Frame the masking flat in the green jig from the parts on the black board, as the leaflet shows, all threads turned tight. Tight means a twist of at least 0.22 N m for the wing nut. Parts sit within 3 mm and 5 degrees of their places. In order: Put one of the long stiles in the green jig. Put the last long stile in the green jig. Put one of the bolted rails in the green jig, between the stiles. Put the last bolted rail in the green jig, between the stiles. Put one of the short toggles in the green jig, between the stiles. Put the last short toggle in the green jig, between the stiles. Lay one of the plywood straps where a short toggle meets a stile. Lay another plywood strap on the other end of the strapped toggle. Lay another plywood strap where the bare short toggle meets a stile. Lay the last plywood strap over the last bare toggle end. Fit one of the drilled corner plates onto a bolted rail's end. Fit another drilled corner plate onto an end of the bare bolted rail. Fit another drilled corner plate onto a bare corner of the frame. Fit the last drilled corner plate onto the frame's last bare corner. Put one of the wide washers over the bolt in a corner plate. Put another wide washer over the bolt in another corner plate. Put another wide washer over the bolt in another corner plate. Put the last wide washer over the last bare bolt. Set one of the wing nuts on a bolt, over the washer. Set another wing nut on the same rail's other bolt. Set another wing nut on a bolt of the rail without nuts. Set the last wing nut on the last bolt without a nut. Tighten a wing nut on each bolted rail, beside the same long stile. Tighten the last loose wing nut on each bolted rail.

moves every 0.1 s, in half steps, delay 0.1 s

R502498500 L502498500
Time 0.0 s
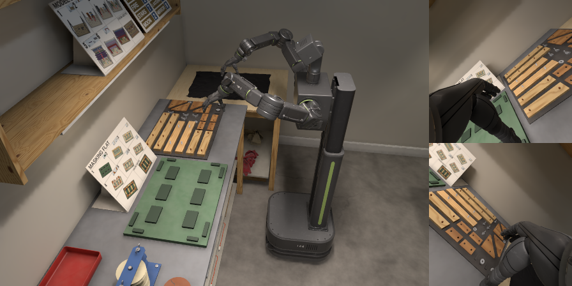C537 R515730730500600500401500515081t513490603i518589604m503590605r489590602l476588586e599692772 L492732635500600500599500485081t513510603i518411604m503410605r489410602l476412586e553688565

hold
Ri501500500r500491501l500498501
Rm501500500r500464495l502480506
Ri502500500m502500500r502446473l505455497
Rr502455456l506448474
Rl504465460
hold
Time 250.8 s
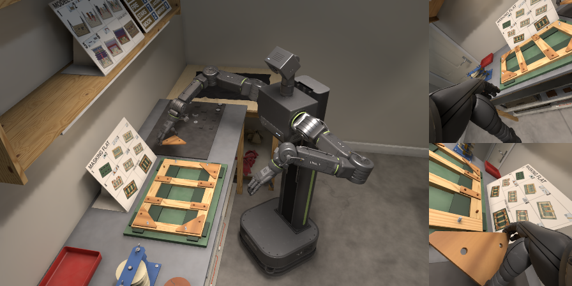C537 R426782636501600501427501431081t512482599i518595600m503600600r489594600l476591584e486721710 L540753510500600500597500523081t513510603i518411604m503410605r489410602l476412586e635728508

R490498382498434502500
R490502384498436502500
R491518394498442500500
R495536410498452500500
R498546442498468500500 L502498502
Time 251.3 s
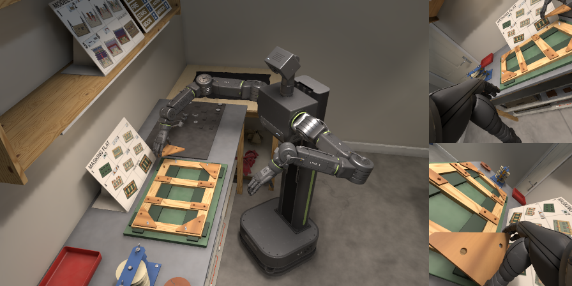C537 R423783612500600501465501406081t513482599i518594601m503600600r489594600l476591583e477725689 L540753510500600500597500523081t513510603i518411604m503410605r489410602l476412586e635728508

R501544472e496528458
R501530492
hold
hold
hold
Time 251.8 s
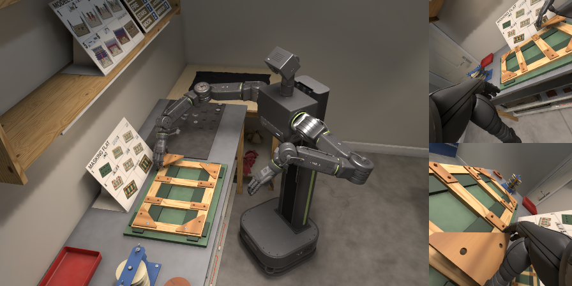C537 R423790604500600500479500402081t513482599i518594601m503600600r489594600l476591583e476731680 L540753510500600500597500523081t513510603i518411604m503410605r489410602l476412586e635728509

hold
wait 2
R502498504
R501498506
hold
hold
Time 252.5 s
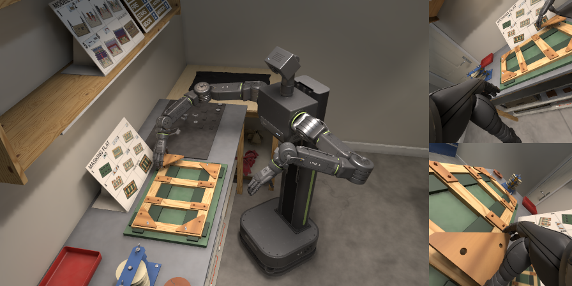C537 R423790604500600500479500402081t513482599i518594601m503600600r489594600l476591583e476731680 L540753510500600500597500523081t513510603i518411604m503410605r489410602l476412586e635728508

R502498502
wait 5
Rt497510503i498497501m502486503
hold
R502500502500498500500
R502504500500496502500
R502508498500494502500
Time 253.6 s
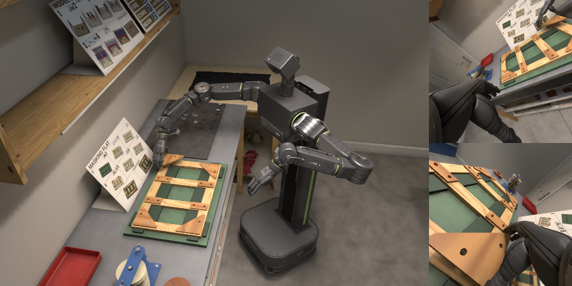C537 R423790605500600500479500402081t512482599i518594600m503600600r489594600l476591583e476731680 L540753510500600500597500523081t513510603i518411604m503410605r489410602l476412586e635728508

R502512498
R502514500
R502514502
R502514502
R502512502
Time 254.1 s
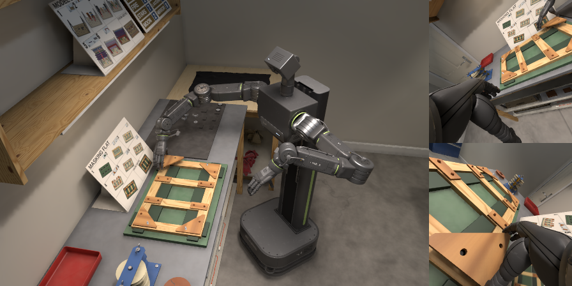C537 R423793604499600501481500402081t512482599i518594600m503600600r489594600l476591583e476733679 L540753510500600500597500523081t513510603i518411604m503410605r489410602l476412586e635728508

R502512502
R502514502
R502514502
R500514502
R500514502t499510503m501486503
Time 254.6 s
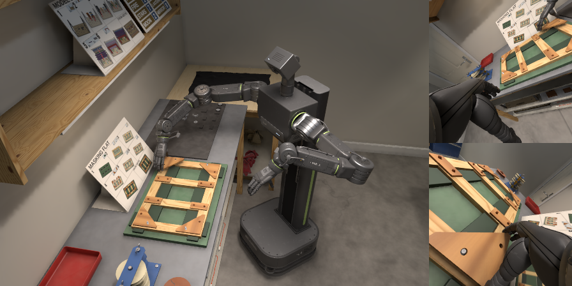C537 R423796604499600501481500402081t512482599i518594600m503600600r489594600l476591583e476735678 L540753510500600500597500523081t513510603i518411604m503410605r489410602l476412586e635728508

R500514502
R502510502
R502506502
hold
hold
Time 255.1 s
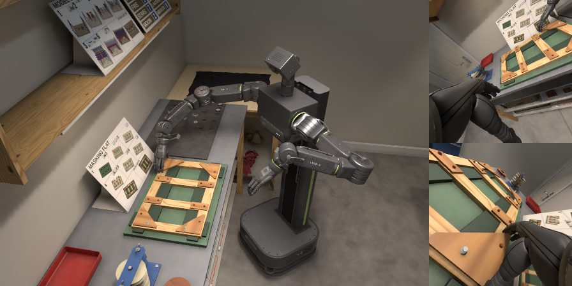C537 R422798604499600500481500402081t512482599i517594600m502600600r489594600l476591583e476736678 L540753510500600500597500523081t513510603i518411604m503410605r489410602l476412586e635728508

Rt499505502i499499500m501493502
Rt500499500i501500500m500500501
Ri500501499m500501499r500501499l500501499
Rt498499499i500502499m500502499r500502499l500502498
Rt499498499i499503498m500502498r500503498l500503498
Rt501497498i499503498m500502498r500504498l500503497
